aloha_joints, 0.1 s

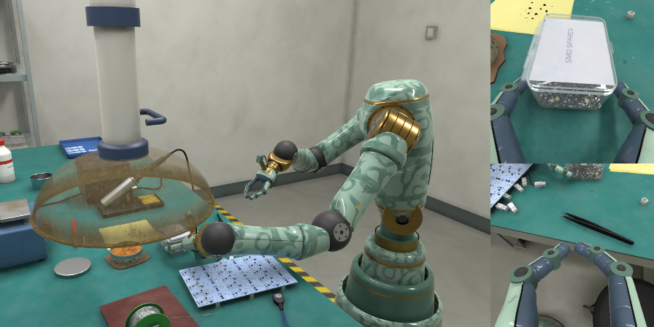R joints 54 8 -65 107 31 -57 109, 394 180 70, 40 76 -51, 88 -47 0, 3, tips 0 -7 96, 0 7 97. L joints 35 36 20 62 80 -78 19, 504 377 18, 69 -56 -45, -63 -78 0, 65, tips 0 38 96, 0 -38 97. Torso joints 254. Camera 154 1173 481, 24 -92 -30, -97 -25 1
[0.605, 0.626, 0.345, 1.086, 1.397, -1.362, 0.325, 0.78, 0.000, 0.038, 0.096, 0.000, -0.038, 0.097, 0.947, 0.143, -1.139, 1.861, 0.543, -0.987, 1.906, 0.03, 0.000, -0.007, 0.096, 0.000, 0.007, 0.097, 0.254]

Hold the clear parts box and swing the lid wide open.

[0.613, 0.621, 0.339, 1.074, 1.392, -1.357, 0.320, 0.78, 0.000, 0.038, 0.097, 0.000, -0.037, 0.096, 0.947, 0.142, -1.139, 1.861, 0.543, -0.987, 1.906, 0.04, 0.000, -0.007, 0.097, 0.000, 0.008, 0.096, 0.254]
